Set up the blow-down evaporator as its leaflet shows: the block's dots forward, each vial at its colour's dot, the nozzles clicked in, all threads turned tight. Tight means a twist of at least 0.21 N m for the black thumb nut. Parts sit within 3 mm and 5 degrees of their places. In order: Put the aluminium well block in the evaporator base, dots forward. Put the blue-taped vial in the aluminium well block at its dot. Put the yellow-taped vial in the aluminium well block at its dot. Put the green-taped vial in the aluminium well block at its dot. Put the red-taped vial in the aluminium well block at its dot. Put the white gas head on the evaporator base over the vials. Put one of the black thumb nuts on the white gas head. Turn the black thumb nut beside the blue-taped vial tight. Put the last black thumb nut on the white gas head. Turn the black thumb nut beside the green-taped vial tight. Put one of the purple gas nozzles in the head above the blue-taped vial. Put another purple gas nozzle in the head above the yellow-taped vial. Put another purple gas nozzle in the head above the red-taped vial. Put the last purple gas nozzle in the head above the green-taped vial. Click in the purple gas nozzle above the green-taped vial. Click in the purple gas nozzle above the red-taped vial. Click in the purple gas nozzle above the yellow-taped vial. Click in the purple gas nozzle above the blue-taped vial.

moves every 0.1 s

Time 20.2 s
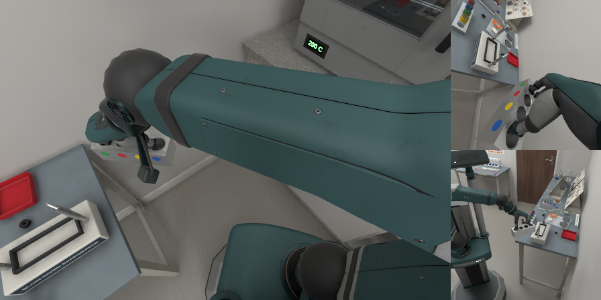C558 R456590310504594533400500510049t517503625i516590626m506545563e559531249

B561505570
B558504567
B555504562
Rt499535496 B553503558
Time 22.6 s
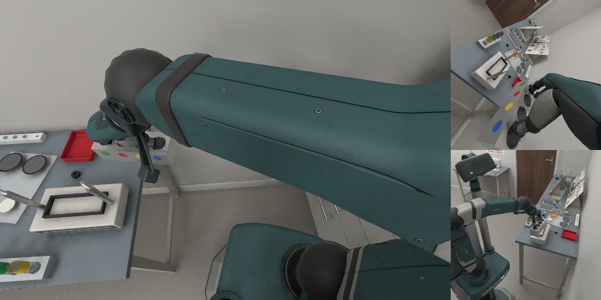C558 R456590310504594533401500510049t515504625i516590626m506545563e560531249

R478500493499497500500t502535496i502464495
R464501489499495500500
R454502484499493501500
R450502479499493501500
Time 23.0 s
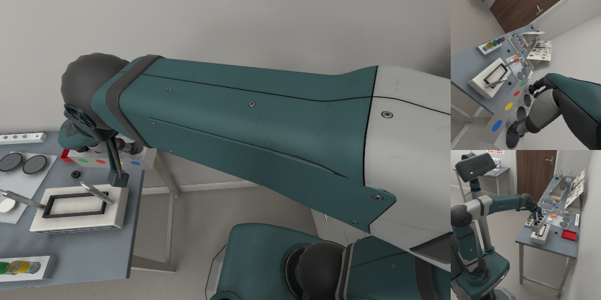C558 R442591306502595532400501503049t516503625i516590626m506545563e550531254

R450502476499493501500
R451504474499493501500
R452507472499493501500
R454514471499493501500
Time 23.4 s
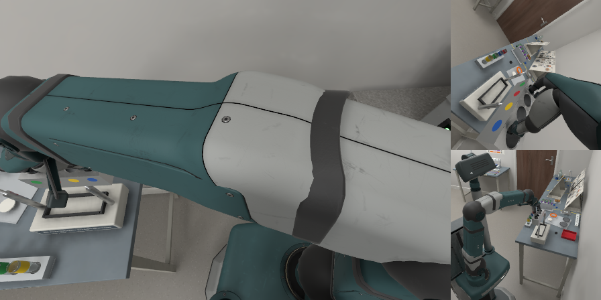C558 R421594296498595530400500493049t516503625i516590626m506545563e535533259

R458521472499494501500
R463530474499495501500
R467537478499496501500
R472543482499497501500
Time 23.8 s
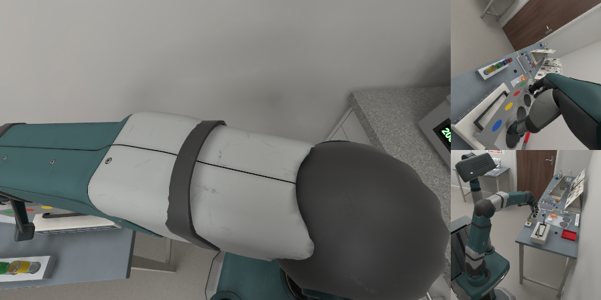C558 R405607286496596529401500485049t516503625i516590626m506545563e520538260

R476545486499498501500
R480546491
R482545498
R486537510500502501500
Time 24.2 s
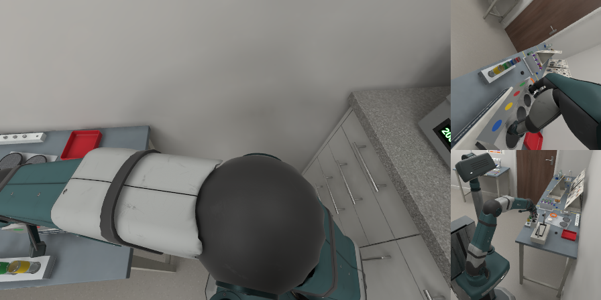C558 R396627283495596527401499483049t516503625i516590626m506545563e508544262

R490528521500504501500
R495518528500505500500
R498513529500505500500
R499507523500504500500
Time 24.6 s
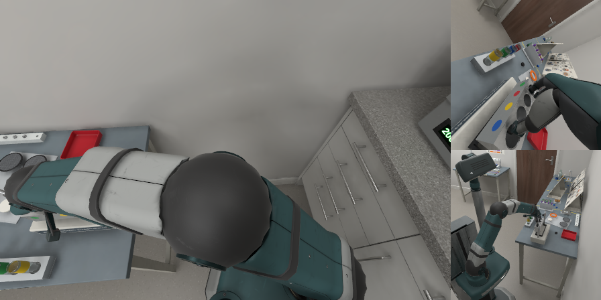C558 R392637293497596527401499490049t517503625i516590626m506545563e501550266

R501503514
R501498506500501501500
R501497502
hold
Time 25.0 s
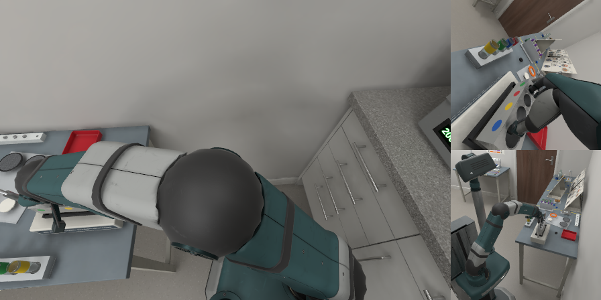C558 R392639297497596527400499492049t517503625i516590626m506545563e500551267

hold
R501497500
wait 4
R501497500500500500500
R501496500
hold
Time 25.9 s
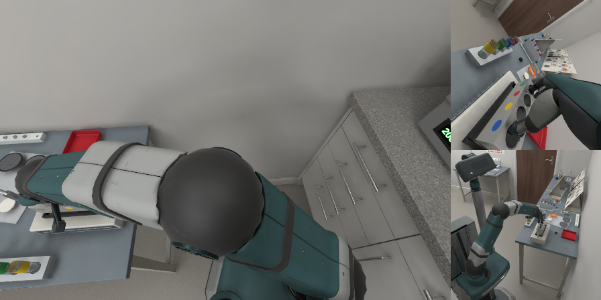C558 R392639297497596527400499492049t517503625i516590626m506545563e500550268

Rt500535496
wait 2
R501501500501499500500
R501505500
R501507500
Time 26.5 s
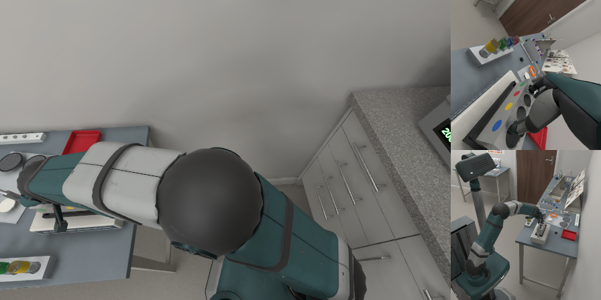C558 R392640297497596528400499491049t516503625i516590626m506545563e500551268

R501506500
R501506500
R501506499
R501506499
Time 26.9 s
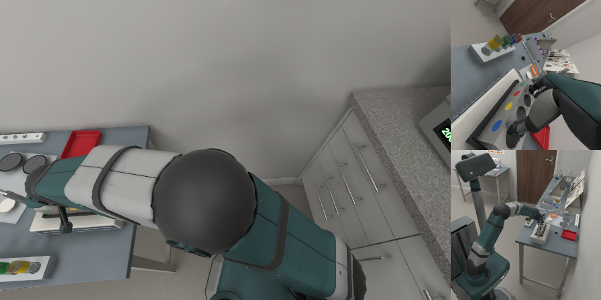C558 R392644297497596528400499491049t516503625i516590626m506545563e499552268

R501504499
R500501500
R500499500
hold
hold
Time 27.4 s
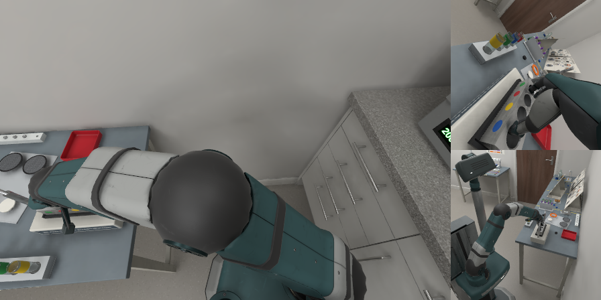C558 R392646297497596528400499491049t515504625i516590626m506545563e498553268

hold
R501500500t500518500i500482500
Rt501500500i500499500
Rt500498500i500502500
Rt500496500i500504500
Rt500490500i500510500m500499503
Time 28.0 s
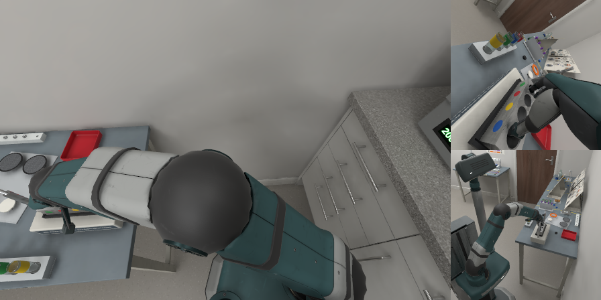C558 R392646297497596528400499491055t515499625i515595626m506544563e498553268

Rt500490499i500511499m500499506
Rt500494499i500506499m500500507
Ri500501500m500500506
R500495500i500499500m500500505
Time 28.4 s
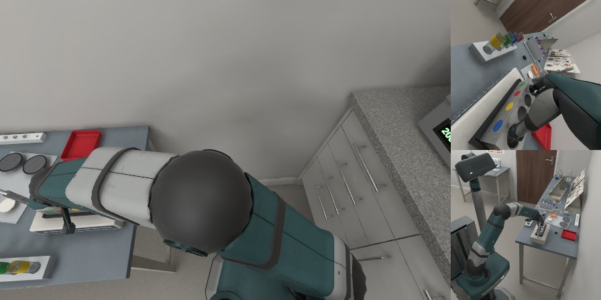C558 R392646297497596528400499491067t515491624i515603625m506544571e498553268

R500487500m500500504
R501478500t500513500i500490500
R501471500i500486501
R502463503t500512500i500487500
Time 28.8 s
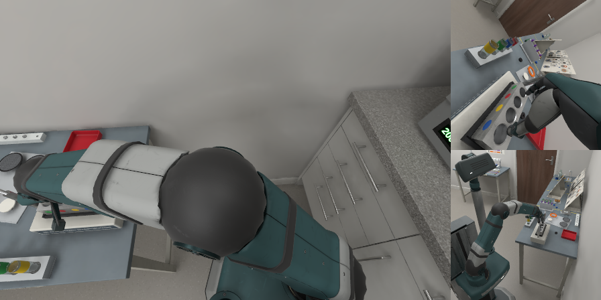C558 R392636298496596528400499491049t515503624i516591625m506544574e500550268

R506455509501501500500t500511500i500488500
R513455519501502500500t500513500i500488500
R520463529501504500500t500506500i500496500
R526477537502506500500t501515499i501487499m500500498
